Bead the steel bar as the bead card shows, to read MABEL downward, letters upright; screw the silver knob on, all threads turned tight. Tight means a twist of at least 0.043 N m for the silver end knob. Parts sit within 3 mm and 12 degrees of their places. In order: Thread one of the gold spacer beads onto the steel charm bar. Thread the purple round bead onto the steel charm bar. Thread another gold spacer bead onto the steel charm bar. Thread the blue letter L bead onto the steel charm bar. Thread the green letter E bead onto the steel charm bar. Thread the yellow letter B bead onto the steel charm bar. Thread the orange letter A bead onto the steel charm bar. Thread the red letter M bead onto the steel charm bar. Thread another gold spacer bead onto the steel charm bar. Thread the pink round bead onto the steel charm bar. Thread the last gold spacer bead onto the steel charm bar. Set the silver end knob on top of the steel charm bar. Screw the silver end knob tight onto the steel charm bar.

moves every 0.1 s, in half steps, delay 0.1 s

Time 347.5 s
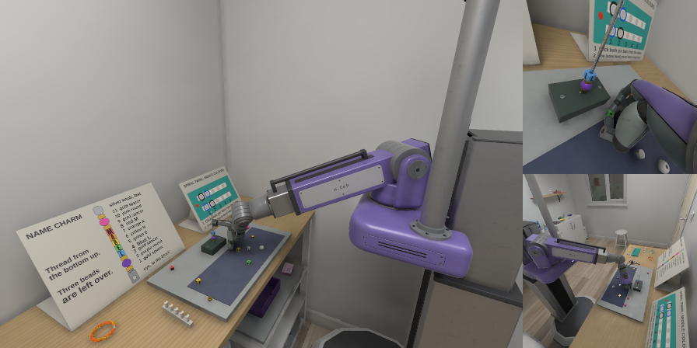C517 R466643465483599498490500599000t517535604i519559605m507534580r492530572l483531565e505585439

R492400497500542500500
R485390495500548500500
R479384495500550500500
R472390497501548498500
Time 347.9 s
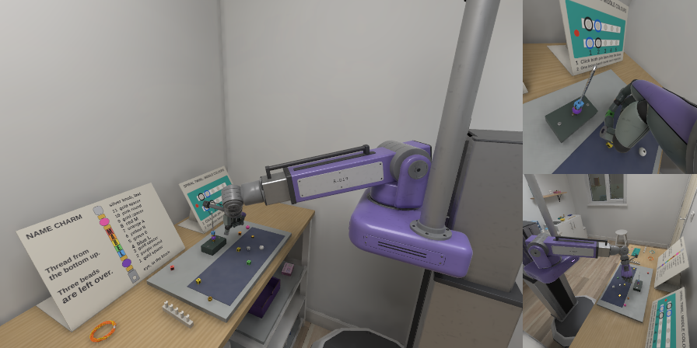C517 R465625464483598502515500599000t517535604i519559605m507534580r492530572l483531565e498571436

R466402499501542498500
R461422501500530500500
R459444503500520500500
R461470501500512500500
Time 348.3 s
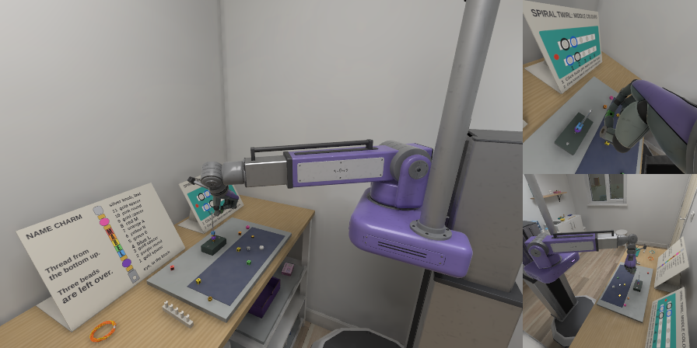C517 R459606464484599507541500591000t517535604i519559605m507534580r492530572l483531565e484556435

R468488502
R480498502
R491500501
hold
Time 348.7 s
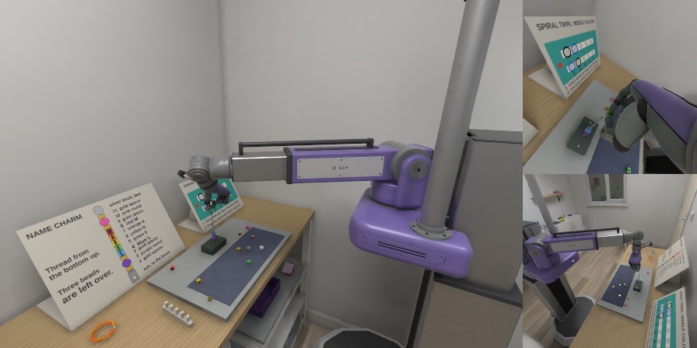C517 R452602464485599507546500589000t517535604i519559605m507534580r492530572l483531565e476553435

hold
hold
R501500503500502500500
R499504504502504501500
R498508506502506501500
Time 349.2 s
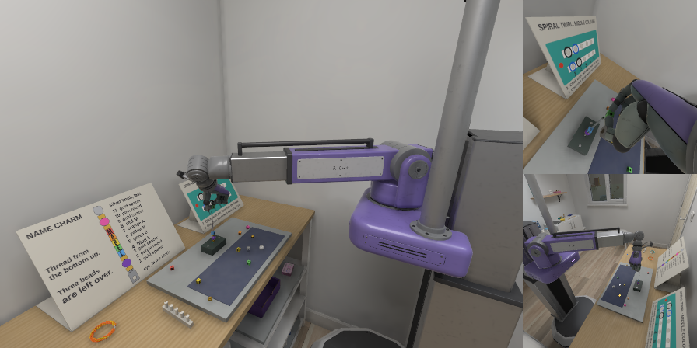C517 R452603464485599508546500589000t517535604i519559605m507534580r492530572l483531565e475553435

R498512506
R501512504
R501510503
R502508501
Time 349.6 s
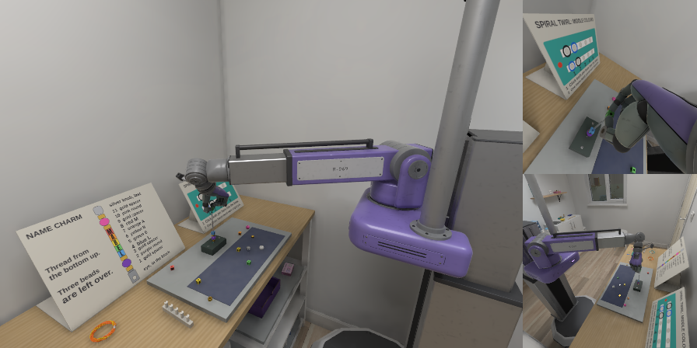C517 R451605465485598509548499588000t517535604i519559605m507534580r492530572l483531565e474555435

R502506501
R502508501
R502510501
R502516501501502504500
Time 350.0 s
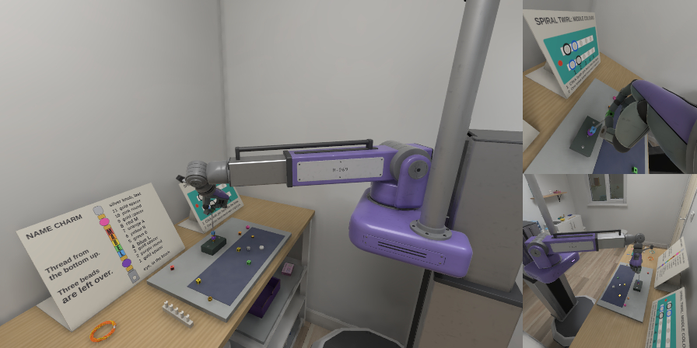C517 R451607465485598509548500588000t517535604i519559605m507534580r492530572l483531565e474557435

R502524501504502508500
R504538501508500513500
R504548501511500518500
R504554499511500523500
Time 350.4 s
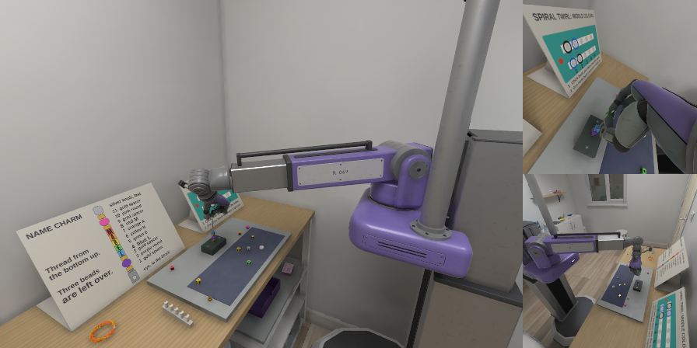C517 R451613465479597512549499587000t517536604i519559605m507534580r492530572l483531565e475562434

R503558499511500523500
R503552499507500515500
R502546501
R501532503
